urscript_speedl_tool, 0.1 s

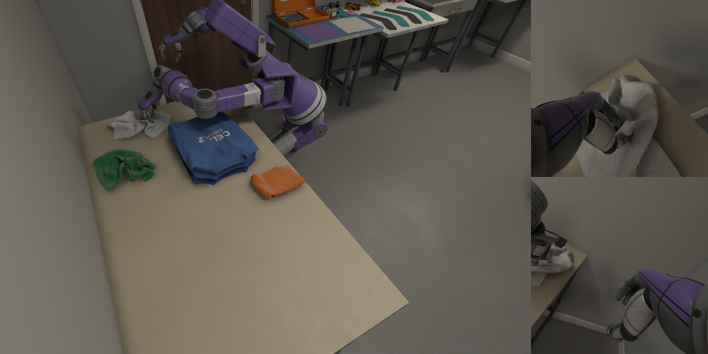R -476 729 1513, -25 97 -8, -93 -26 -25, 46, tips 15 17 124, 21 77 126, 4 78 126, -13 78 122. L -532 873 1202, -2 100 0, 79 2 61, 3, tips 15 -40 122, 21 -59 125, 4 -58 125, -13 -54 122. Base. Camera 1697, 1 73 69, 100 -2 0

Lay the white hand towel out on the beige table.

speedl(in_tool([0.000, 0.000, 0.000, 0.00, 0.00, 0.00]), a=5) # right
rq_move(133) # right
set_thumb([0.000, 0.000, 0.000]) # right
set_index([0.000, 0.000, 0.000]) # right
set_middle([0.000, 0.000, 0.000]) # right
set_ring([0.000, 0.000, 0.000]) # right
speedl(in_tool([0.000, 0.000, 0.000, 0.00, 0.01, -0.17]), a=5) # left
rq_move(255) # left
set_thumb([0.000, 0.000, 0.000]) # left
set_index([0.000, 0.000, 0.000]) # left
set_middle([0.000, 0.000, 0.000]) # left
set_ring([0.000, 0.000, 0.000]) # left
set_base([0.000, 0.000, 0.00])
